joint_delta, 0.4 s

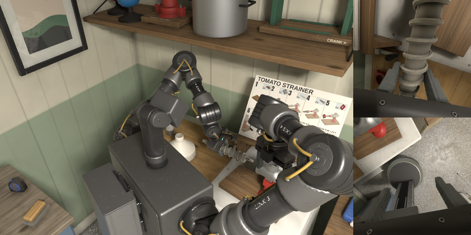R joints 158 31 -112 128 -65 54 -172, 341 -200 391, 1 0 -100, 0 -100 0, 85. L joints 122 16 -120 134 -70 -12 -50, 475 177 162, 43 9 -90, -86 -27 -44, 44. Torso joints 731. Base. Camera -235 -622 1076, 42 71 -56, 84 -54 -6

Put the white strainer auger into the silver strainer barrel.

R499499500500501500503500 L503468511474496509455490
